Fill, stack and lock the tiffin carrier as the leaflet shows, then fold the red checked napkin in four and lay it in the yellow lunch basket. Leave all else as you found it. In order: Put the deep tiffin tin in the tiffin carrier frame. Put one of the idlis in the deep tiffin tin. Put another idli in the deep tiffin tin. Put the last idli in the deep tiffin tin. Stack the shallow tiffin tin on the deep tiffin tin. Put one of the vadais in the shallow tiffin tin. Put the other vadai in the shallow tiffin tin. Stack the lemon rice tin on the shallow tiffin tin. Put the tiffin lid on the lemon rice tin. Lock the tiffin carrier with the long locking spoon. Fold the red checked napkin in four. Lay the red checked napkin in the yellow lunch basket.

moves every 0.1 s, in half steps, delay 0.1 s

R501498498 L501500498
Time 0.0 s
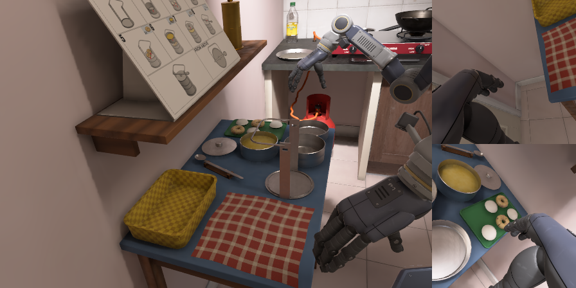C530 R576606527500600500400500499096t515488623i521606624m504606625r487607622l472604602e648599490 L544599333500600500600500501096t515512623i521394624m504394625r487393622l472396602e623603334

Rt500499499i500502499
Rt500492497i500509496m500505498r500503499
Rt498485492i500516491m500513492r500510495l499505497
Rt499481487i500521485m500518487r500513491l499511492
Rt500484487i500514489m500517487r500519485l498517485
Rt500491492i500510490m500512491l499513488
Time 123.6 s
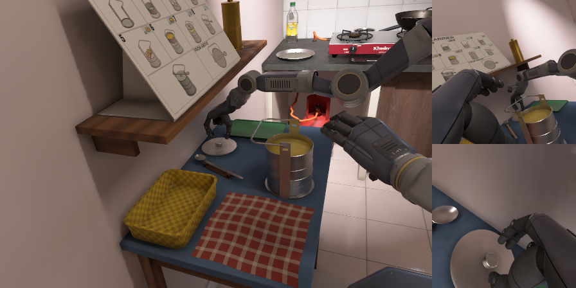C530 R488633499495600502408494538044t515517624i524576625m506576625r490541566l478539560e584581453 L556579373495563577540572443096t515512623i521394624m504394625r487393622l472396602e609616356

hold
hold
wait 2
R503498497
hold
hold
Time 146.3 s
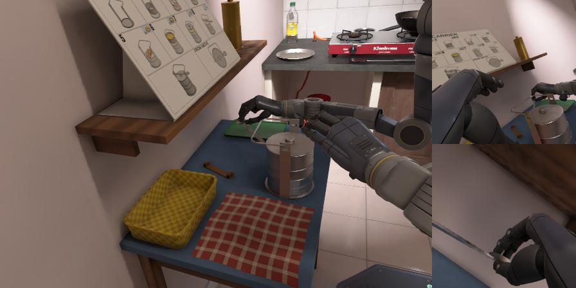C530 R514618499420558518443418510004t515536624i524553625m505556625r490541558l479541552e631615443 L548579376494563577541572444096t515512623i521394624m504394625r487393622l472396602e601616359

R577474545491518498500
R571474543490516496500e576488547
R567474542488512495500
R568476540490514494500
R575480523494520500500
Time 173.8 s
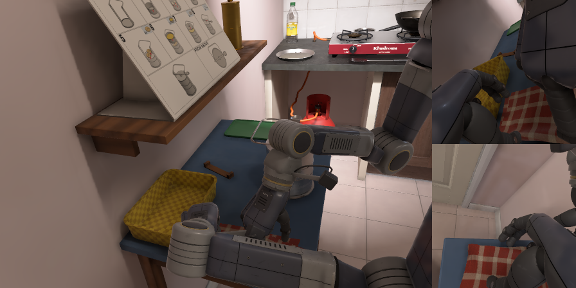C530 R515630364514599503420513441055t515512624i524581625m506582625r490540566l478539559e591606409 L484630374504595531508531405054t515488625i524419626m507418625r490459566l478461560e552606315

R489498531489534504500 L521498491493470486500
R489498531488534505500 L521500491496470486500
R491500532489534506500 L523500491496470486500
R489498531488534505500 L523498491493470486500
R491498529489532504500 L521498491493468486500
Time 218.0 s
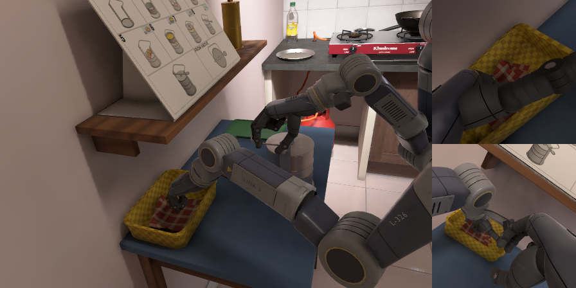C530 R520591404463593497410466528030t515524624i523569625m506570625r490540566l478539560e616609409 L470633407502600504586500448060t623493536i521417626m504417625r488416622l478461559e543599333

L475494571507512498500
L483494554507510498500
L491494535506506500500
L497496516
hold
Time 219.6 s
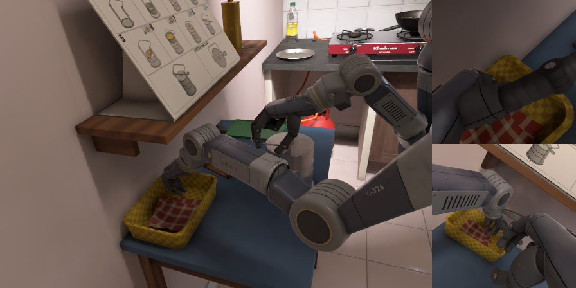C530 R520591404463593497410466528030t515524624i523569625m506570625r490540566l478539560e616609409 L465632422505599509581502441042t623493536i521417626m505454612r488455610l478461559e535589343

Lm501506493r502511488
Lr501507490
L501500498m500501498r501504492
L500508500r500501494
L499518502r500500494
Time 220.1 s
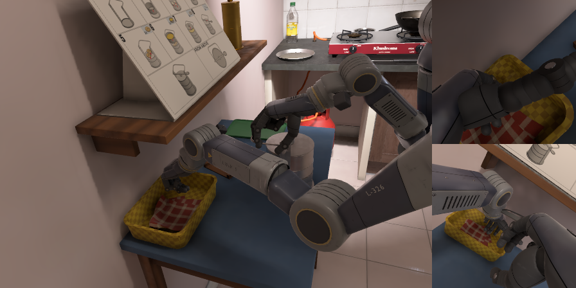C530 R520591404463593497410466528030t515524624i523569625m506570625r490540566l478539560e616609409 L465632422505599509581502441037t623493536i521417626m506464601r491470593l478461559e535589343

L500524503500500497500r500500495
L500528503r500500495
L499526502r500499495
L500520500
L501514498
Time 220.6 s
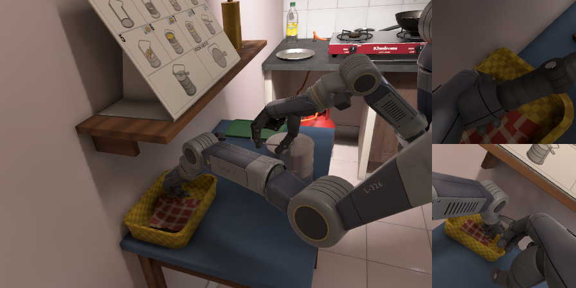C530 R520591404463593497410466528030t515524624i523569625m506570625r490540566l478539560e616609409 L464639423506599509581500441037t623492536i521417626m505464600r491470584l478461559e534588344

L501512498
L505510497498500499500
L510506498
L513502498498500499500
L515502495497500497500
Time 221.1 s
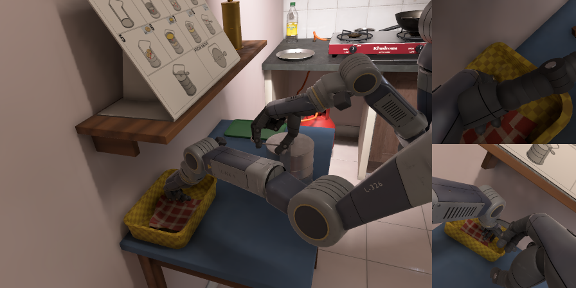C530 R520591404463593497410466528030t515524624i523569625m506570625r490540566l478539560e616609409 L465642423506599508581500441037t623492536i521417626m505464600r491469582l478461559e534588344

L517502493495500496500
L517502493497502495500
L515502495497502495500
L512502495
L510502498
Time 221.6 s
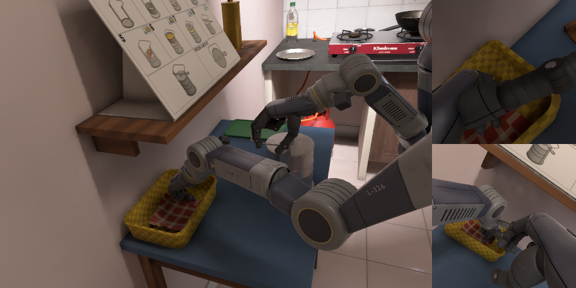C530 R520591404463593497410466528030t515524624i523569625m506570625r490540566l478539560e616609409 L468642422509599506580496440037t623492536i521416625m505464600r491469582l478461559e535589344

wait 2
L503502497498500499500
hold
L507502495497504497500
L512502495497506497500
L514502493497508497500
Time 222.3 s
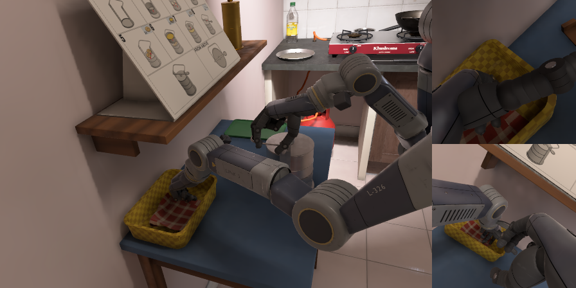C530 R520591404463593497410466528030t515524624i523569625m506570625r490540566l478539560e616609409 L469642422510599505580495440037t623492536i521416625m505464600r491469582l478461559e536590343

L515502492495510496500
L515500492497512495500
L515500492497512495500
L514500493497510497500
L512496495497508497500
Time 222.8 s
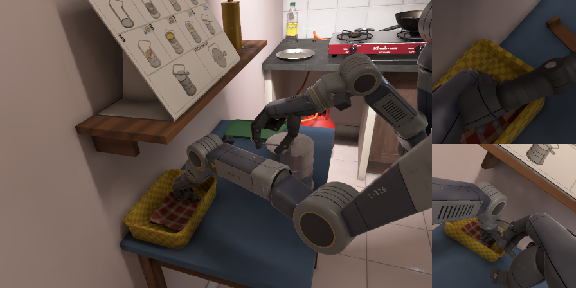C530 R520591404463593497410466528030t515524624i523569625m506570625r490540566l478539560e616609409 L472641420513599502574491433037t623492536i521416625m505464600r491469582l478461559e536591342

L507486495498504499500
L500472497502502501500
L493462496503500505500
L488456492505500510500
L482446487508500515500
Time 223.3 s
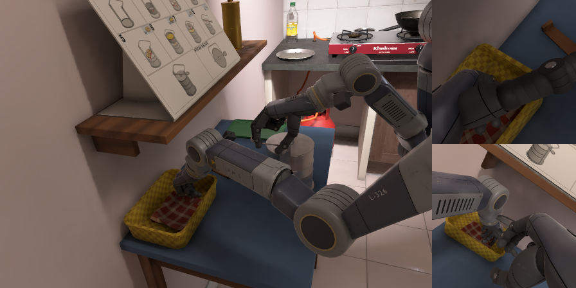C530 R520591404463593497410466528030t515524624i523569625m506570625r490540566l478539560e616609409 L473636420512599502571492430037t623492536i521417626m505464600r491469582l478461559e536591341

L478442476511500518500
L475458452511500518500
L474476430511500518500
L475482422510500516500
L475482428511500515500
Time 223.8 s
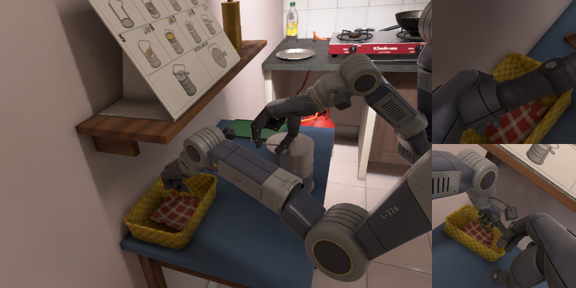C530 R520591404463593497410466528030t515524624i523569625m506570625r490540566l478539560e616609409 L466625410497599511571510430037t623492536i521417626m505464600r491469582l478461559e540597333

L481486446508500512500
L489490464505500507500
L496494483
hold
hold
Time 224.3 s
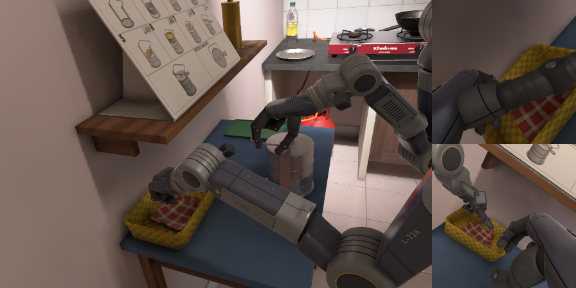C530 R520591404464593497410466528030t515524624i523569625m506570625r490540566l478539560e616609409 L461622397488598517570521431037t623492536i521417626m505464600r491469582l478461559e544601326

hold
L509492492502500501500t496506516i503499500m500484514r499495489
L520484483506502502500t480515547m501451525r499490484
L534474466512504505500t455517567i502499500
L546466456516506503500t427508565
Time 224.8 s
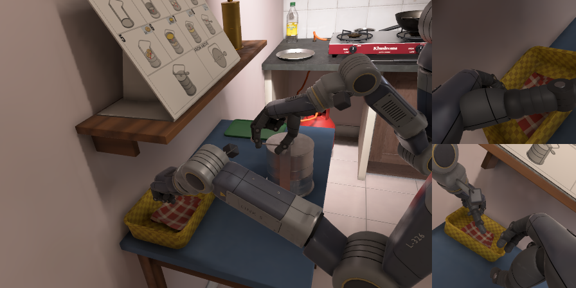C530 R520591404464593497410466528030t515524624i523569625m506570625r490540566l478539560e616609409 L464619395487597520569524431065t612504569i524416626m506433622r490462569l478461559e546602324

L554460449517508504500t412493543r500499499
L557458449517508504500t437489519
L554458449519506503500t468485504
L551462454519506503500t491489500
L540472466513506503500t498496500
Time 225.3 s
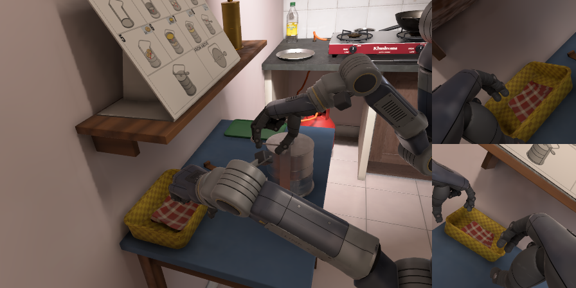C530 R520591404464593497410466528030t515524624i523569625m506570625r490540566l478539560e616609409 L478608382484591537563538433066t516497625i524416626m506416625r490460566l478461559e560608315

L525482477507504501500t500492500i499505499m500506499r500500499l501500499
L512490489t500498500i500499500m500500499r500501500l501500500
Lt500497500i500498500m500499500
hold
hold
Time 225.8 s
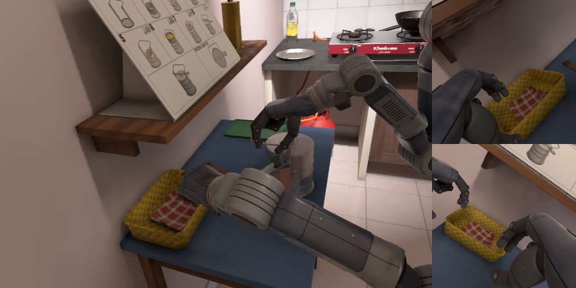C530 R520591404464593497410466528030t515524624i523569625m506570625r490540566l478539560e616609409 L482605378484589542561542433060t515491625i524416625m506416625r490460566l479461559e566609313

Lr500499500
hold
hold
hold
hold
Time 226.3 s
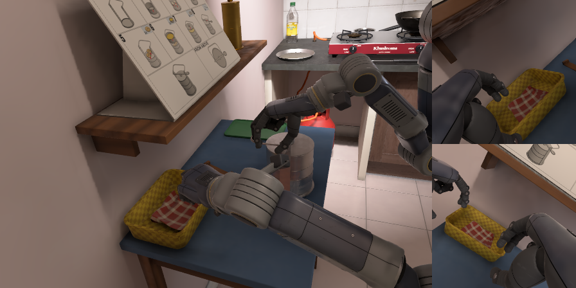C530 R520591404463593497410466528030t515524624i523569625m506570625r490540566l478539560e616609409 L482605378485589542561542433060t515491625i524415625m506416625r490460566l479461559e566609313

hold
hold
hold
hold
hold
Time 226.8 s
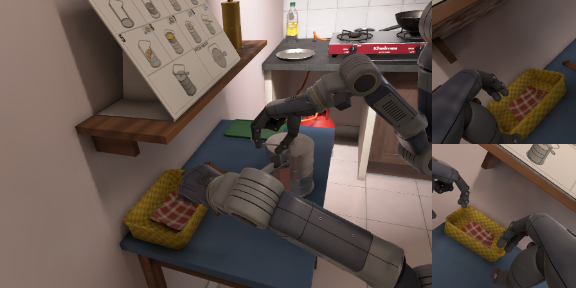C530 R520591404464593497410466528030t515524624i523569625m506570625r490540566l478539560e616609409 L482605378485589542561542433060t515491625i524415625m506416625r490460566l479461559e566609313

done
